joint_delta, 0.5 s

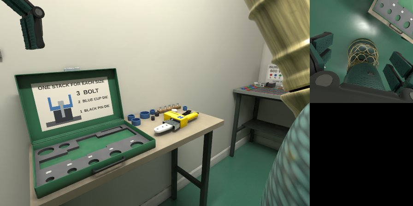R joints 152 9 68 93 -29 -84 69, 519 177 1159, 0 0 -100, -1 -100 0, 109. Torso joints 406. Base. Camera 202 214 1142, 59 -76 -28, -79 -61 -2

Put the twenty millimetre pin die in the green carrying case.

R499612454554455484467483 B500500500
